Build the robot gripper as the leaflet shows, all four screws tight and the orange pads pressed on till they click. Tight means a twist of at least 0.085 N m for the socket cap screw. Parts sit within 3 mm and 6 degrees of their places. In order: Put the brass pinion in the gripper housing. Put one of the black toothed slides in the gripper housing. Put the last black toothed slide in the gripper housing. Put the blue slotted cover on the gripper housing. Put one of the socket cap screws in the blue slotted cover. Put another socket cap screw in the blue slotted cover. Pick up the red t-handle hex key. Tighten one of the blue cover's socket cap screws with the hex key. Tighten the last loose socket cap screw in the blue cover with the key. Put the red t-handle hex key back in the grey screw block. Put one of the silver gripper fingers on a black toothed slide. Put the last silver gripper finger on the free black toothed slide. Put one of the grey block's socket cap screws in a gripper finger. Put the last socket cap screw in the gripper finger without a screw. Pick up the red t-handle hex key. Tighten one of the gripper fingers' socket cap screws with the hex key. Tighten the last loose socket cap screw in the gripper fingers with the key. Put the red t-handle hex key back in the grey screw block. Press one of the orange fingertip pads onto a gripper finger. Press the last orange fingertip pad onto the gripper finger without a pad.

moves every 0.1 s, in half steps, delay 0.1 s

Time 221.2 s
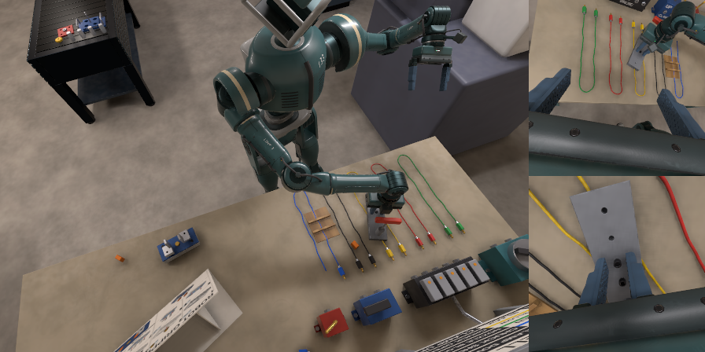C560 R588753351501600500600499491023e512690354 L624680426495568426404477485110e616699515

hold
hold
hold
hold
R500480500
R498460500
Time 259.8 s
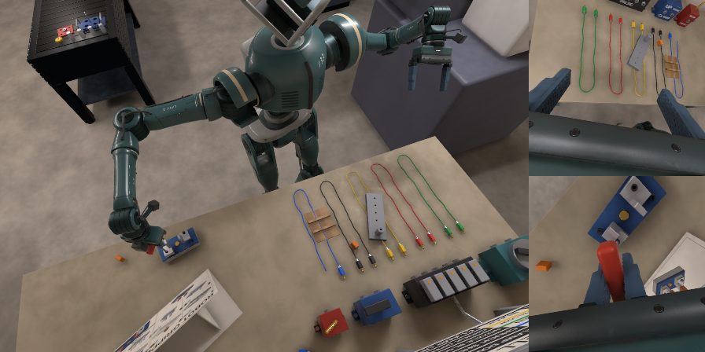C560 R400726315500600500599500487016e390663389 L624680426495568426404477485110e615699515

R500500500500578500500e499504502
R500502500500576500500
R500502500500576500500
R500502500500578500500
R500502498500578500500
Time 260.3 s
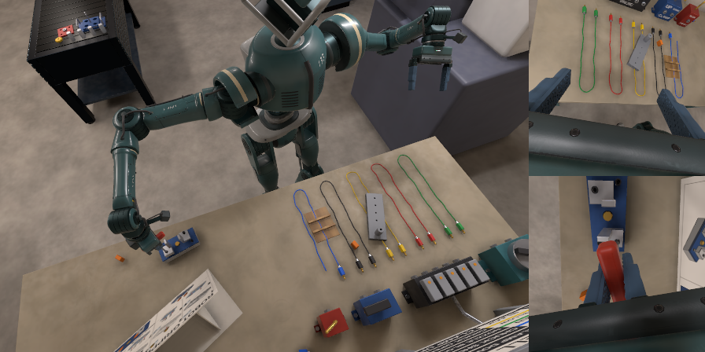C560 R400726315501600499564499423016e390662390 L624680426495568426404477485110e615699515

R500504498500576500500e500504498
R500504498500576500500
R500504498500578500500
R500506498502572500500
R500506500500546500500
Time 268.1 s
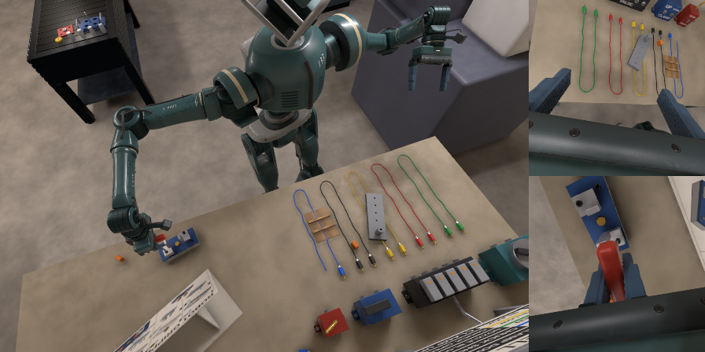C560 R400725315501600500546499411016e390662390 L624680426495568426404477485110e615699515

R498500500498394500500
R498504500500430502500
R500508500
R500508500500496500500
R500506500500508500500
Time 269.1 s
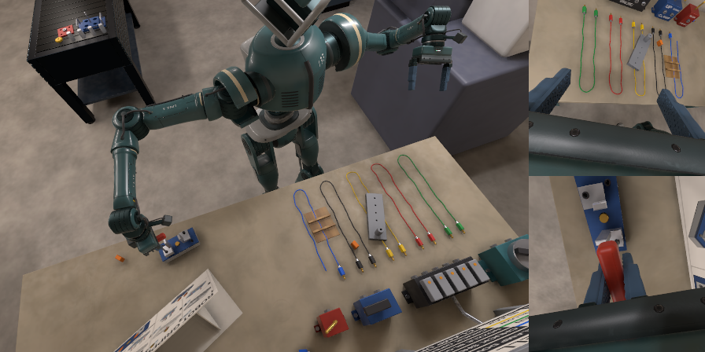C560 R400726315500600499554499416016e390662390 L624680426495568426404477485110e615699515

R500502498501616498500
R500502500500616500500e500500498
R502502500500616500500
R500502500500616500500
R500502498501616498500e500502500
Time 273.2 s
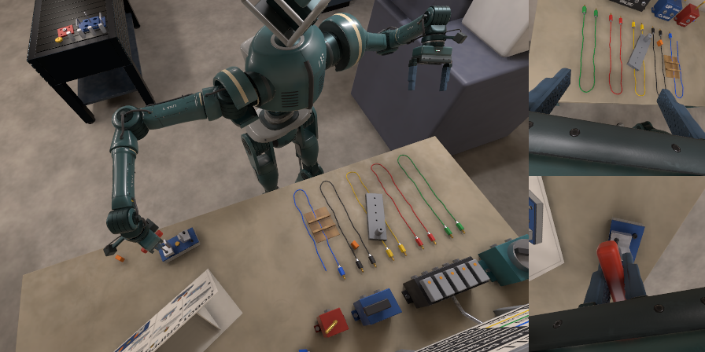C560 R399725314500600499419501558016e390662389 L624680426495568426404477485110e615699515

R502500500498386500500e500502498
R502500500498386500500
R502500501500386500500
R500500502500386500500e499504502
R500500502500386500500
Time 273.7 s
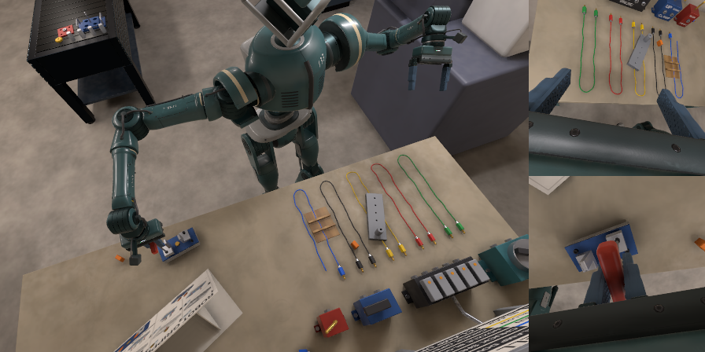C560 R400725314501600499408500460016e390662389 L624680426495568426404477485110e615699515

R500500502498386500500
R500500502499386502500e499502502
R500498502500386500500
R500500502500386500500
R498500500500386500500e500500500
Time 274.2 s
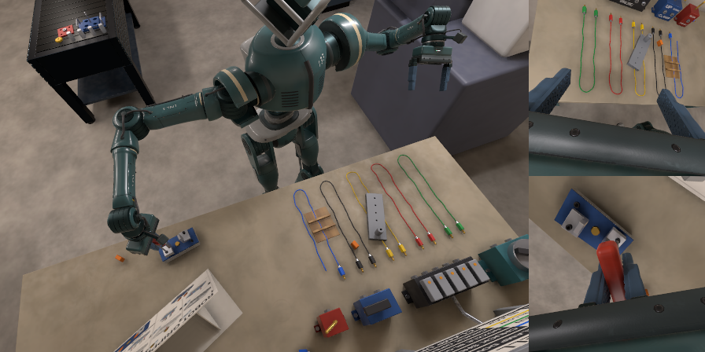C560 R400725315501600499486499401016e390662390 L624680426495568426404477485110e615699515

R498500500499386502500
R498500500500386502500e500506498
R499500502500394500500
R500504500500432500500
R500508500500472500500
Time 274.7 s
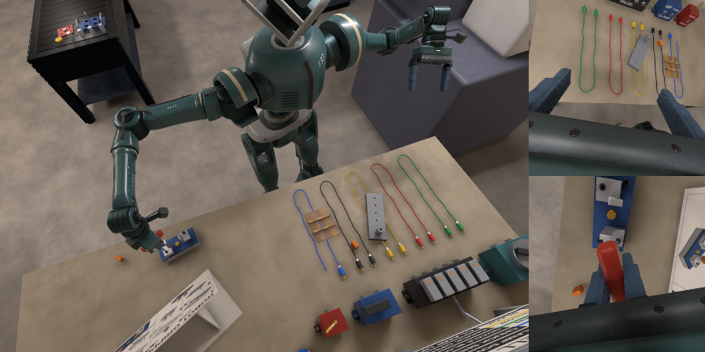C560 R400725315501600500583499444016e390663390 L624680426495568426404477485110e615699515

R500508500
R500508500500508500500
R500508500500548500500
R502508500502590500500e500502500
R501508498501612498500e500504500
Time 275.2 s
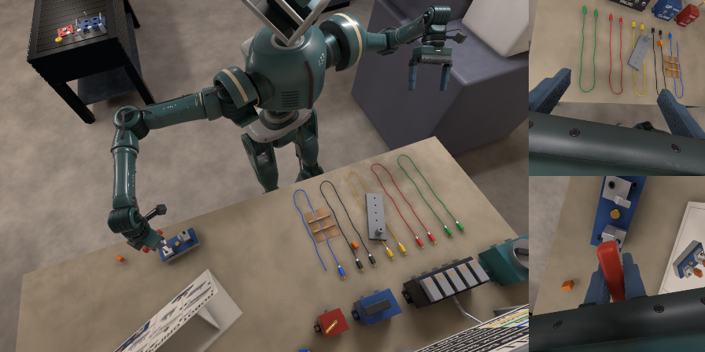C560 R400725315500600499582499443016e390662390 L624680426495567426404477485110e615699515

R500508498500616498500e500502500
R500508498500618500500
R500508498500618500500
R500508498502618500500e500500500
R498508499502618500500e500506500
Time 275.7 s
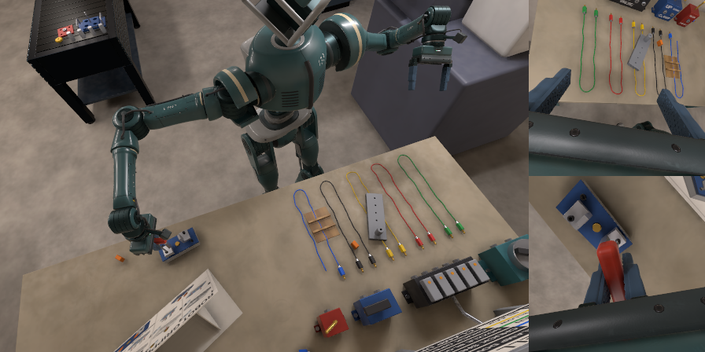C560 R400725315501600499496499400016e390662389 L624680426495567426404477485110e615699515

R498510499502618500500e500504500
R496510499502618500500
R496510501502618500500
R496510501502618501500e500500500
R496510501502620501500e500504500
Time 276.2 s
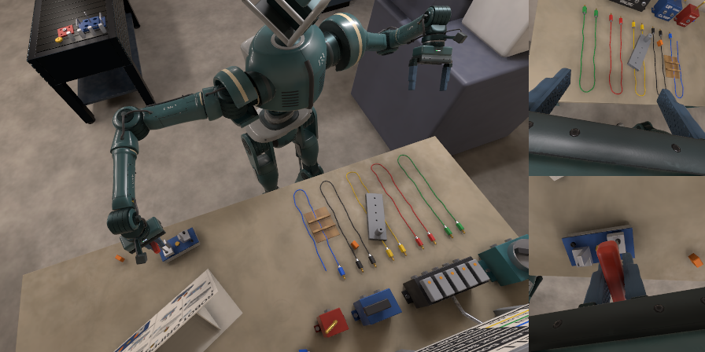C560 R400725314502600499417501444016e390662389 L624680426495567426404477485110e615699515

R496510501502618500500e500502500
R497510503502618500500e500498500
R497510503504618499500e501498496
R497510503504618499500e501500496
R497510503504618499500e501500496
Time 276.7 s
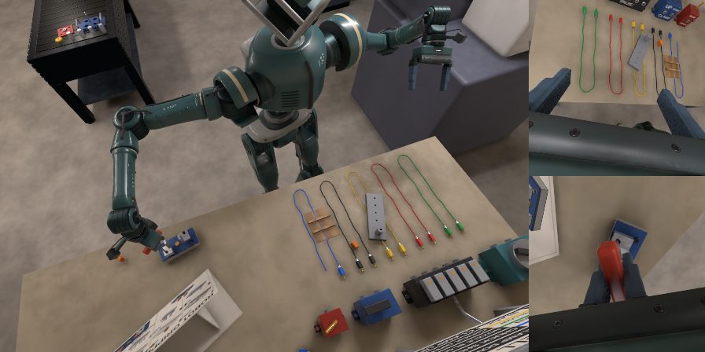C560 R399725314501600498415502552016e390662389 L624680426495567426404477485110e615699515

R497510505504618499500e500500500
R499510504504618499500e500496502
R499510504504618499500e500498500
R499510504504618499500
R499510504503618497500
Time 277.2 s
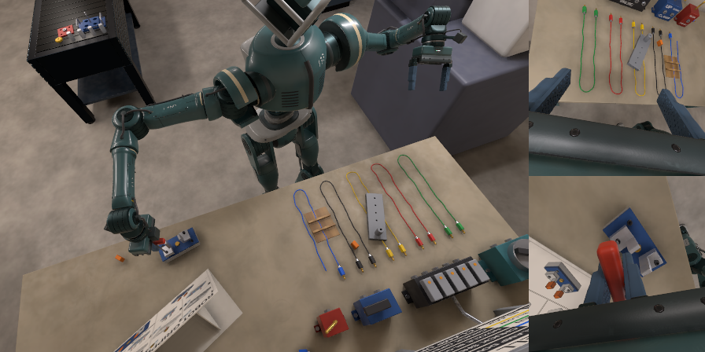C560 R399726314500600498502502600016e390662389 L624680426495567426404477485110e615699515

R501510504501618498500e500498500
R501510504501618498500e499506502
R501510504503610497500
R500510502503572497500
hold
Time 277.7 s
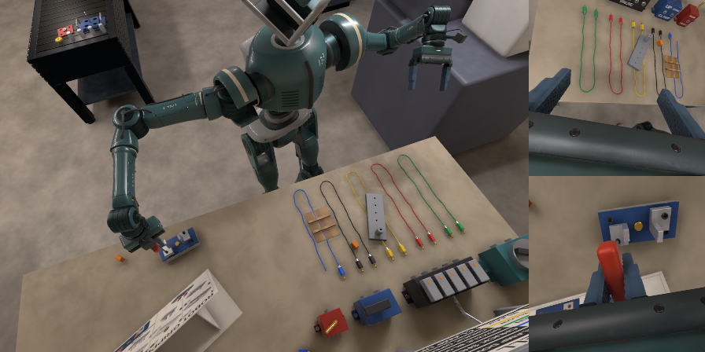C560 R399726315500600498582501558016e390661390 L624680426495567426404477485110e615699515

hold
R500510502502502500500
hold
hold
R500502502502494500500
R500494500502480500500
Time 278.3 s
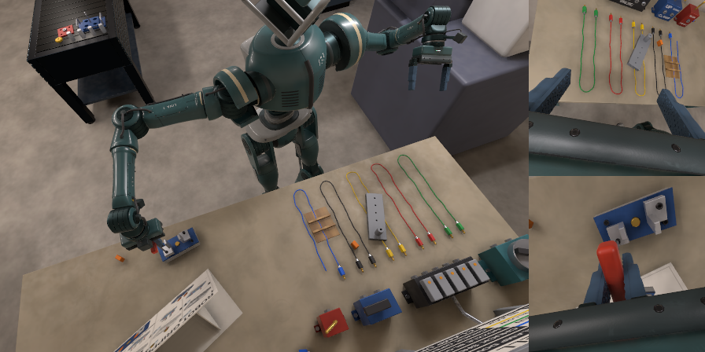C560 R399726315500600499592500540016e390661390 L624680426495567426404477485110e615699515

R498492499502446500500
R498494500500412500500e500502500
R500498500498392500500
R500498498498390500500
R500498498500390500500e500506498
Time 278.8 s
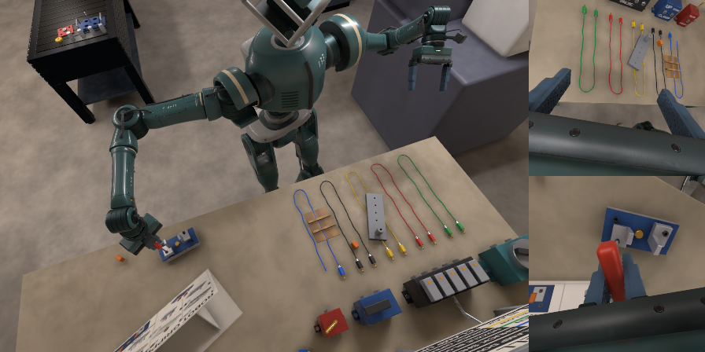C560 R399724315501600499548500588016e390661390 L624680426495568426404477485110e615699515

R501500498500390500500
R501500498498390500500
R500498500499388502500
R500498500499388502500e500504498
R501498498500390500500
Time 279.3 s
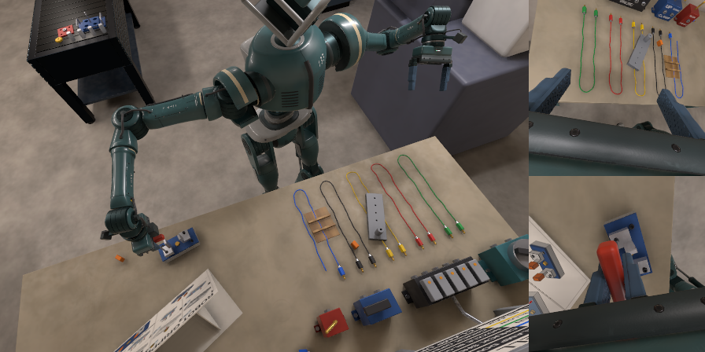C560 R399724315500600500453501588016e390661389 L624680426495568426404477485110e615699515

R501500498500390500500
R502498500500390500500e500502500
R502498501500390500500
R502498501500390500500
R500500500498390500500e499502502
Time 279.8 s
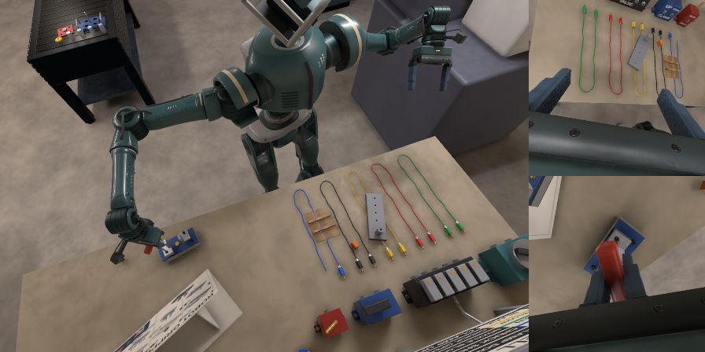C560 R399724314501600500400501509016e390662389 L624680426495568426404477485110e615699515

R500500500498388500500
R500498502500388500500
R502498501500390500500e500504498
R502498501500390500500
R500500502500390500500
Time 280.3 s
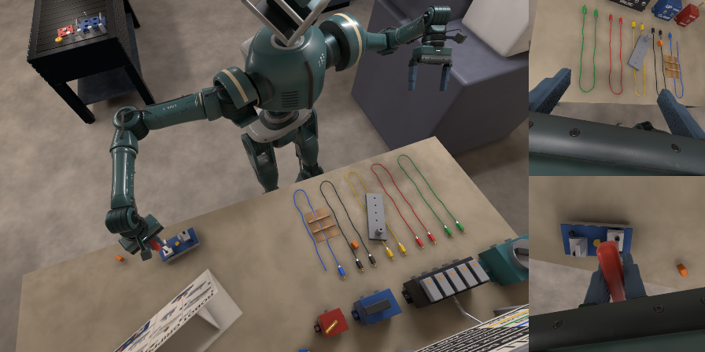C560 R400723315501600500438500421016e390662389 L624680426495568426404477485110e615699515

R500498502500390500500e499504502
R500498500498390500500
R500498500498390500500
R499500502500388500500
R499498502500390500500e500504498
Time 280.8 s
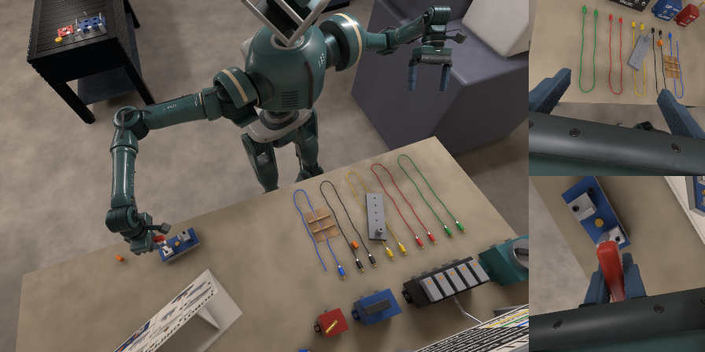C560 R400723315501600500532499405016e390662390 L624680426495568426404477485110e615699515

R498498500500398500500
R500500500500434500500
R500500500500472500500
hold
hold
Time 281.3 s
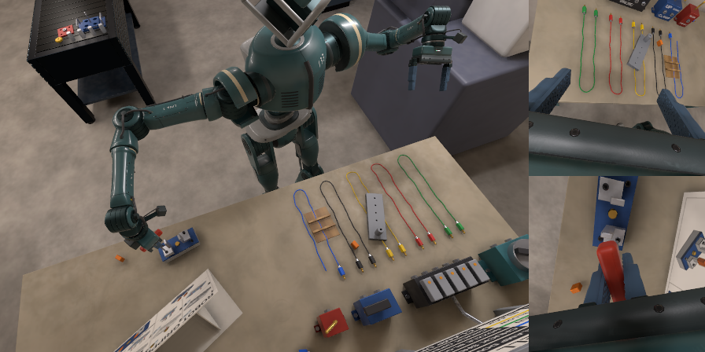C560 R399723315501600500580499440016e390662390 L624680426495568426404477485110e615699515

hold
R500502500
R502506500
R502510500500500502500
R501510498
R500510498
R500510500
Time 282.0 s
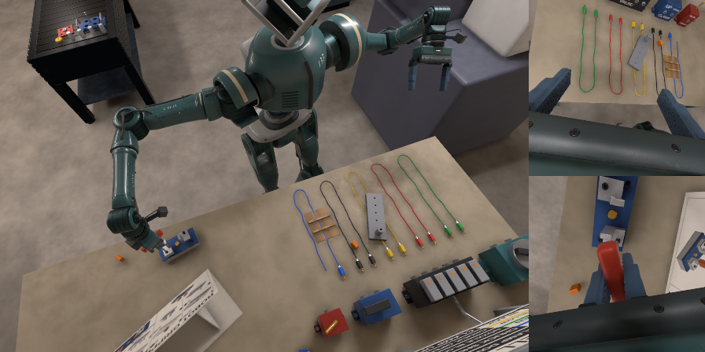C560 R400725315500600500580500440016e390662389 L624680426495568426404477485110e615699515

R500510500
R500510500
R500508500
R500500500
hold
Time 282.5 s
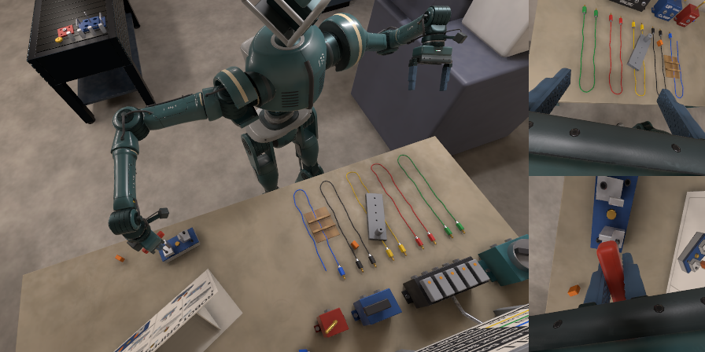C560 R400726315500600500580500440016e390662389 L624680426495567426404477485110e615699515

R500500500
hold
hold
hold
R500500500498544500500
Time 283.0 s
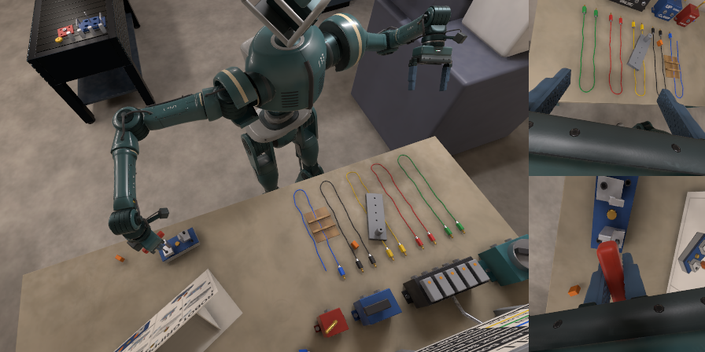C560 R400726315500600500580500440016e390662389 L624680426495568426404477485110e615699515

R500500500498590500500
R500500500500610498500e499500504
R500500498500610498500
R500500498500612498500
R500500498500612500500e500504498
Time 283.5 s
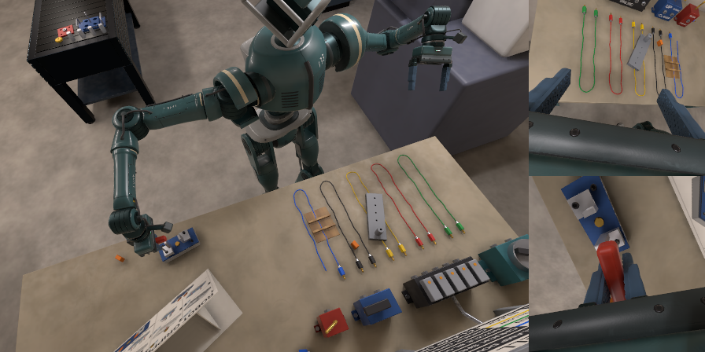C560 R400726315501600499522499403016e390662389 L624680426495568426404477485110e615699515

R500500498500612500500
R500500498500612500500
R500500498500612500500
R500500498500612500500e500502500
R500500498500612498500
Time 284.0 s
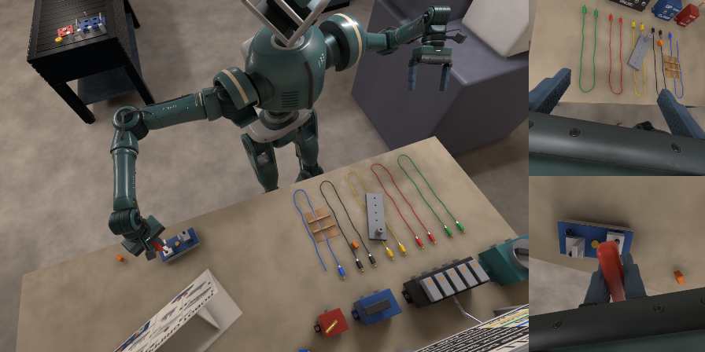C560 R400726314500600499430500429016e390661389 L624680426495568426404477485110e615699515

R500500500500612498500
R498500500500612500500e500496500
R498500500500612500500
R498500500500612498500e500502498
R498500500500612498500
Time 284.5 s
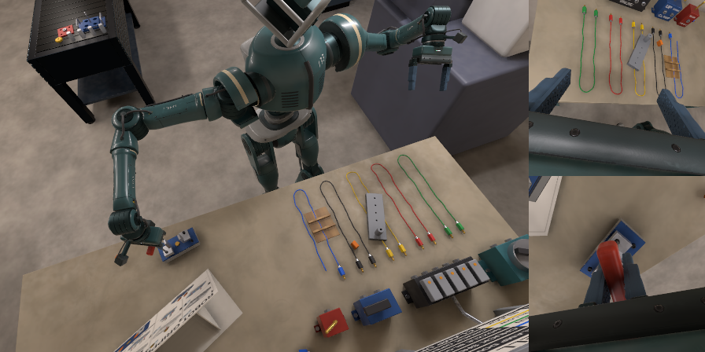C560 R399727314500600499402500522016e390661389 L624680426495568426404477485110e615699515

R498500500500612500500
R498500500500612500500e500504498
R500500500500612500500
R498500500500612498500
R499500502500612498500
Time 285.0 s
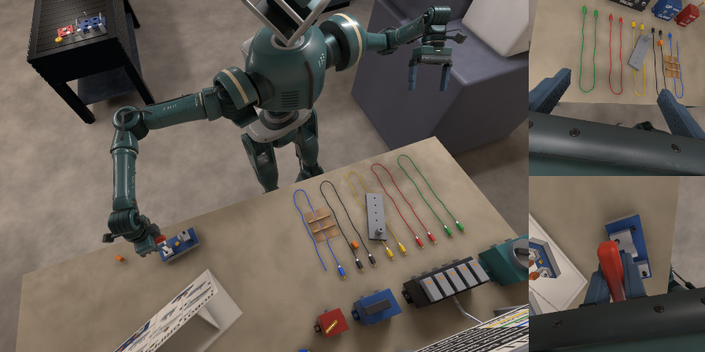C560 R399727314500600499466501594016e390661389 L624680426495568426404477485110e615699515

R500500502500614500500e499500504
R500500502500612500500
R500500500500612500500
R500500500500612498500e500498500
R500500500500606498500
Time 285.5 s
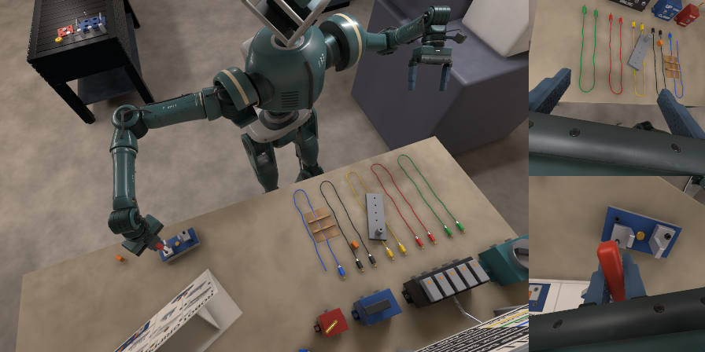C560 R399727315500600499553501585016e390660389 L624680426495568426404477485110e615699515

R500500500500568500500
R500500500500526500500
R500500500500504500500
hold
hold
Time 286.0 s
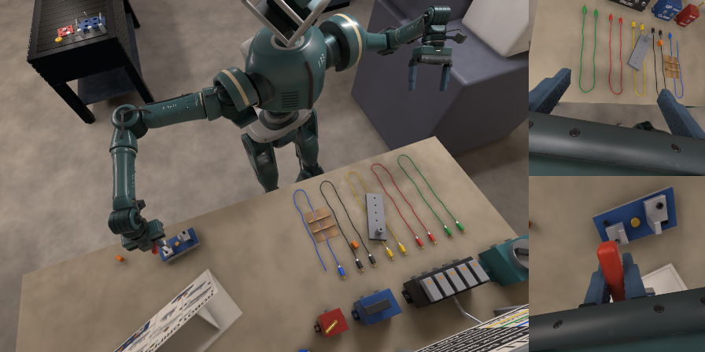C560 R399727315500600499592500540016e390660389 L624680426495568426404477485110e615699515

R498494500500492500500
R498488500500478500500
R498488500500444502500e499508502
R500494500500408502500
R501500498500390500500
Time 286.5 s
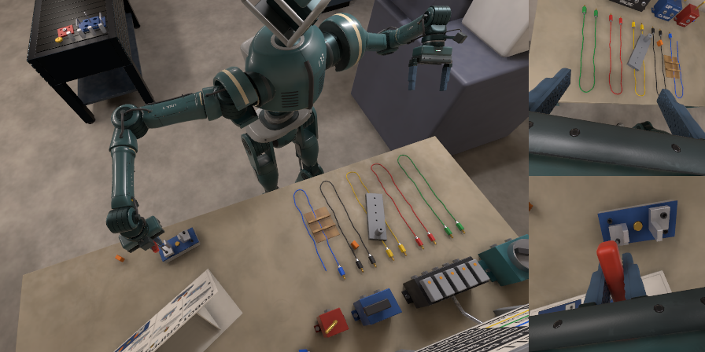C560 R399725315500600499577500563016e390660390 L624680426495568426404477485110e615699515

R500502498500388500500
R500500498498388500500e500506498
R500500500499386502500
R500500500499386502500
R502500500500386502500e500502500
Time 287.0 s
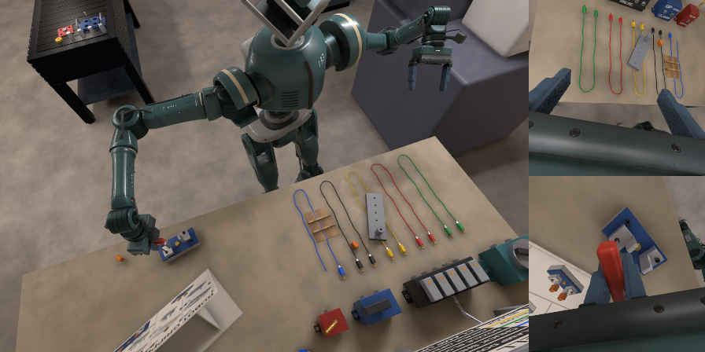C560 R399725315500600499487501599016e390661389 L624680426495568426404477485110e615699515

R501498498500386500500
R501500498500386500500
R500500500500386502500e500500500
R502500500500386502500
R502498500500386500500e500502500
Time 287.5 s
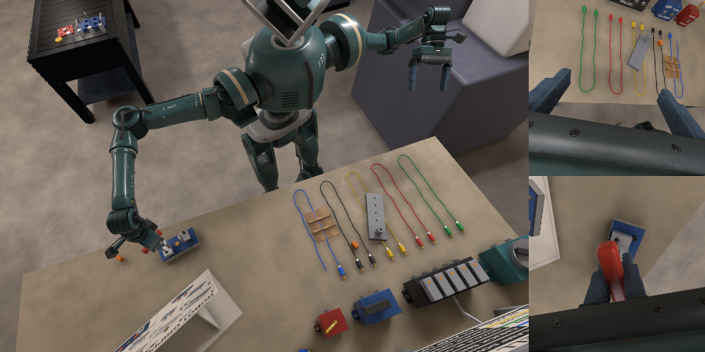C560 R399725314500600499408500540016e390661389 L624680426495568426404477485110e615699515

R502500500500386500500
R502500501500386500500e499508502
R502500501498386500500
R500500502498386500500
R500500502500386502500
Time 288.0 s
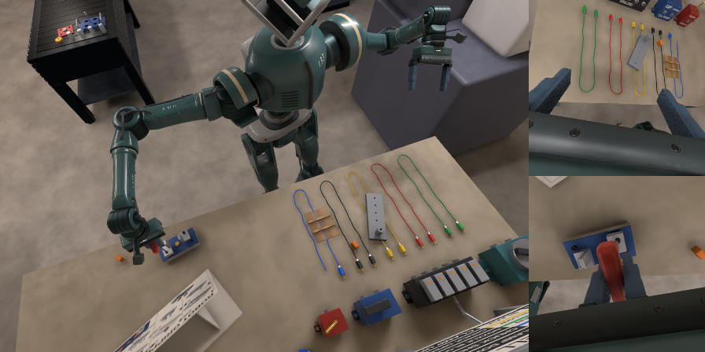C560 R400725314501600499418500443016e390662389 L624680426495568426404477485110e615699515

R500500502500386502500e500500500
R500500500500386500500
R499500502500386500500e499506502
R499498502500386502500
R500500502500386502500
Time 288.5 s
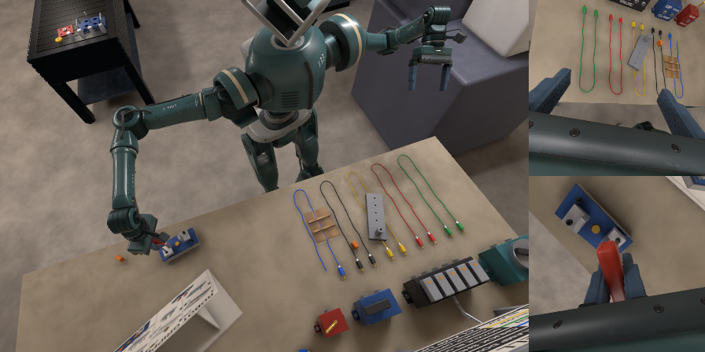C560 R400725315501600499506499400016e390661390 L624680426495568426404477485110e615699515

R498500500500384500500e499504504
R500500500500384500500
R498500500500394500500
R500504500500432500500
R500508500500474500500
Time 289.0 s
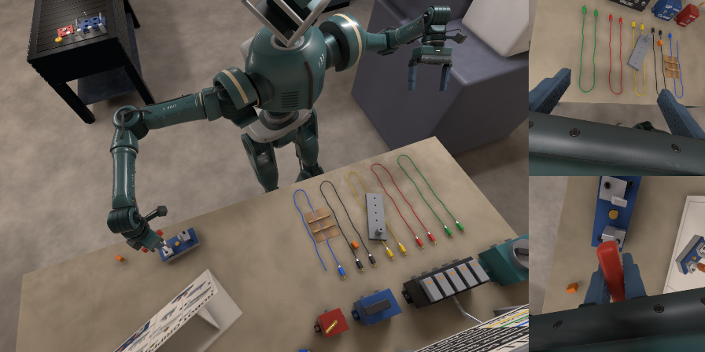C560 R400725315501600500586499449016e390662390 L624680426495568426404477485110e615699515

R500508500
R500506500500506500500
R500502500500538500500e499508502
R500500500500574500500
R502500500500594500500
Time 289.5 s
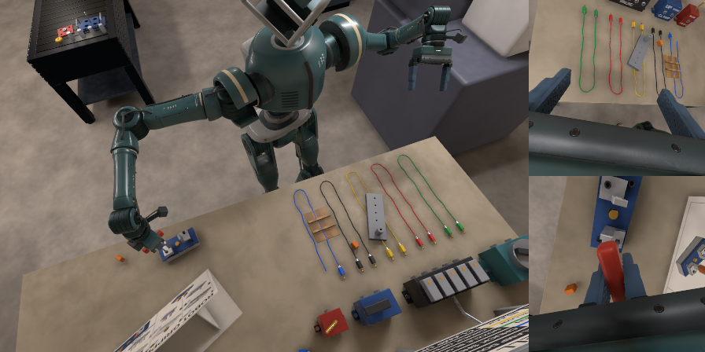C560 R400727315501600500583499444016e390662390 L624680426495568426404477485110e615699515

R502500500500598500500
R502500500500598500500e500500500
R500500498500596498500
R500500498500596498500
R500500498500598498500e500502498
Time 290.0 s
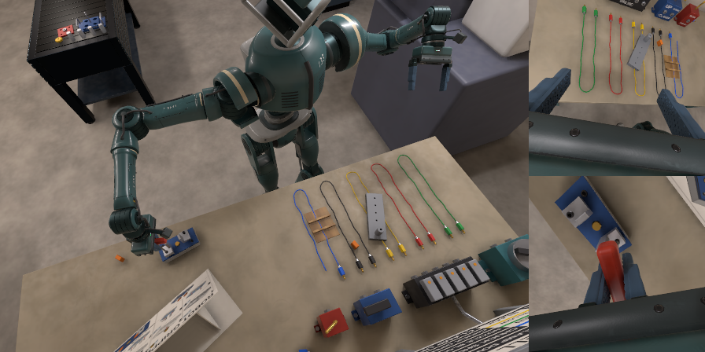C560 R400727315501600499504499400016e390662389 L624680426495568426404477485110e615699515

R500500498500598500500
R500500500500592500500
R500500500500560500500
hold
hold
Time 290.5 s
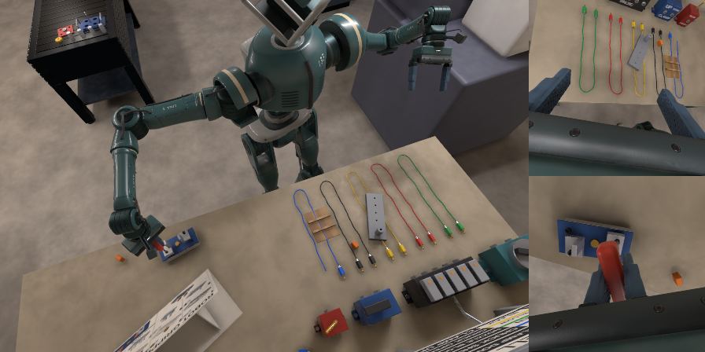C560 R400727314500600499438499422016e390661389 L624680426495568426404477485110e615699515

hold
R500500500500522500500
R500500500500544500500e500502500
R500500500502554500500
R500500500502554500500
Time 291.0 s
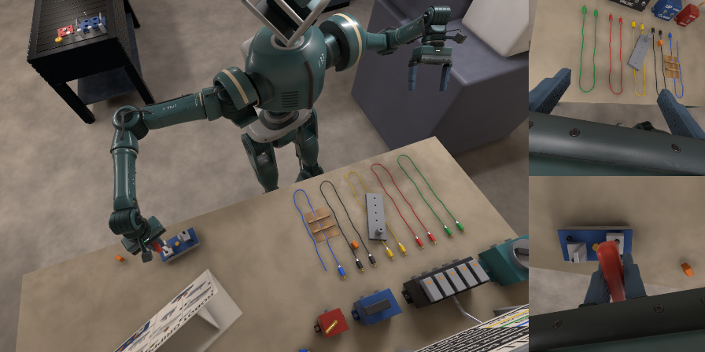C560 R400727314500600499424499436016e390661389 L624680426495568426404477485110e615699515

R500500500500554500500
R500500500500554500500e499506502
R498500500500556498500
R498500500501554498500
R500500500500540500500
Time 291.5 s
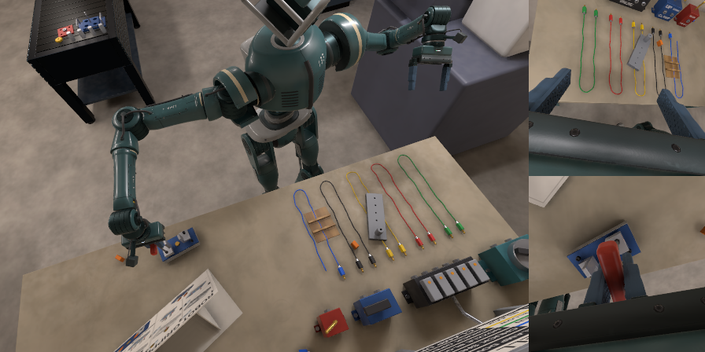C560 R400727314501600499402501479016e390662389 L624680426495568426404477485110e615699515

R500500500500526502500
R500500500500494500500
hold
hold
hold
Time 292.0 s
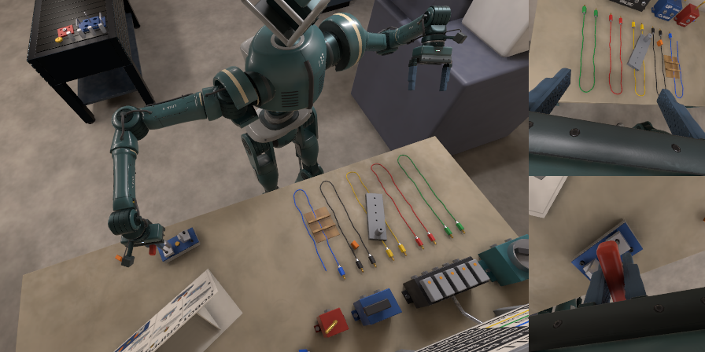C560 R400727314501600499401501488016e390661389 L624680426495568426404477485110e615699515

hold
R500500498502526500500
R500502498502548500500
R500502498500538500500
hold
hold
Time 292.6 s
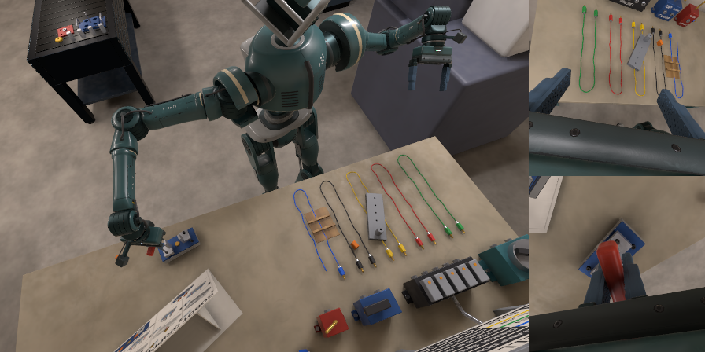C560 R399727314501600500400501509016e390661388 L624680426495568426404477485110e615699515

hold
R500492500500490500500
R500476500500482500500
R500442500500492500500e499504502
R503414503e499504504
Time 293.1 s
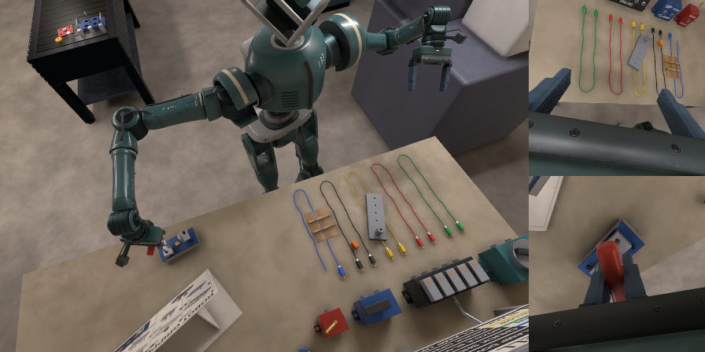C560 R399725314501600500400501504016e390660389 L624680426495568426404477485110e615699515

R509406510500476500500e498500509
R515410519500438500500e498496509
R518422524500410500500e497496513
R521438528500398500500
R521462528500394500500e497486519
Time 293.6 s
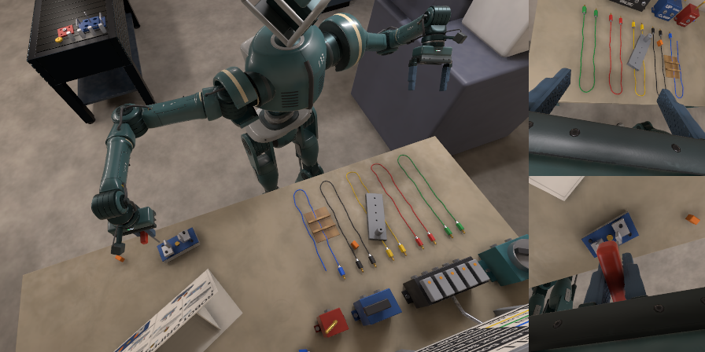C560 R401705316501600499403500476016e390660391 L624680426495568426404477485110e615699515

R521482528500392502500
R521500528500392500500
R521514528500392500500
R521538528500392500500e496508524
R521560528500392500500e496510526
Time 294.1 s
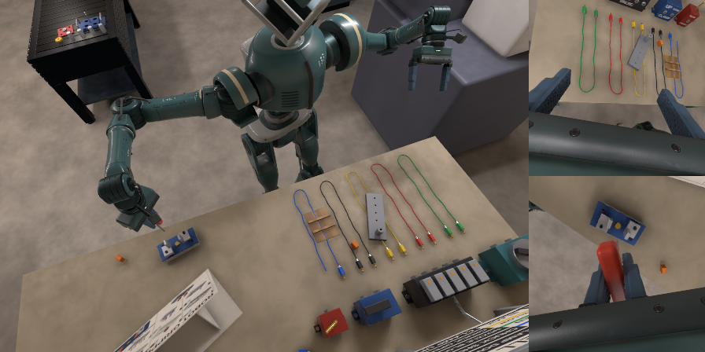C560 R407699325501600499474499404016e389658397 L624680426495568426404477485110e615699515

R521580526500396500500e496510526
R518590524500406502500e497508521
R514576517500430500500
R509556512500454500500
R504528507500476500500
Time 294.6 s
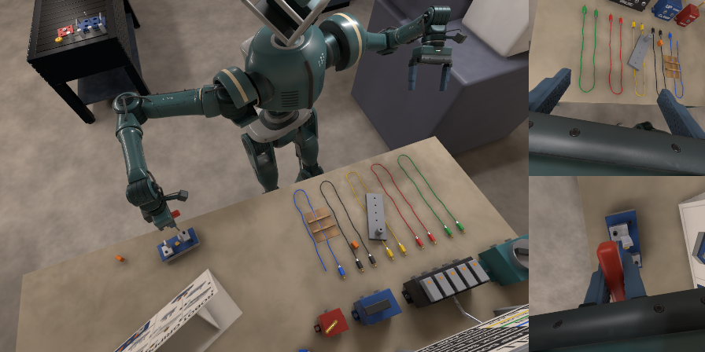C560 R412718331500600500555500417016e388660402 L624680426495568426404477485110e615699515

hold
hold
hold
R500502500500500500500
R500506500
R500510500
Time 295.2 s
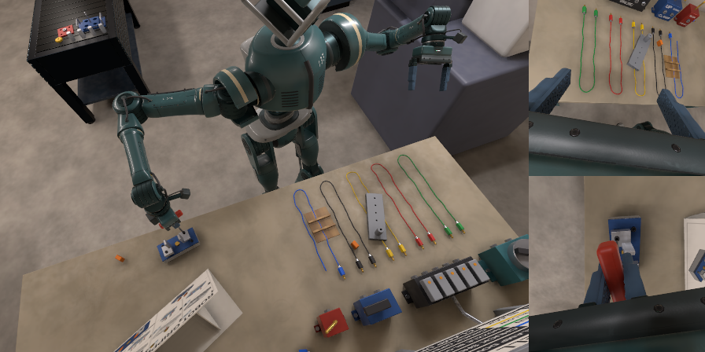C560 R413722332501600500564499423016e388660403 L624680426495568426404477485110e615699515

R500512500
R500512500
R500510500
R500510500
R500510500
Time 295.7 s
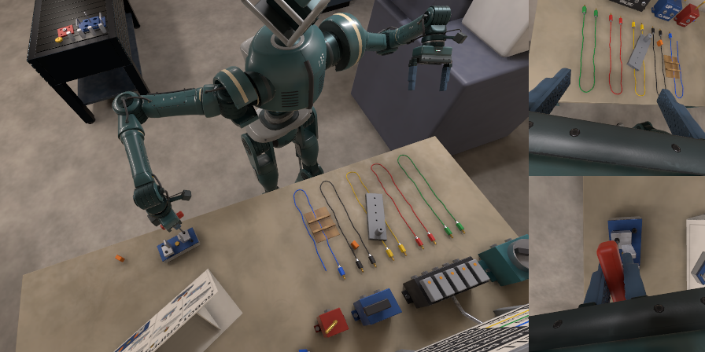C560 R413725332501600500564500423016e388660403 L624680426495568426404477485110e615699515

R500508500
R500500500
hold
hold
hold
hold
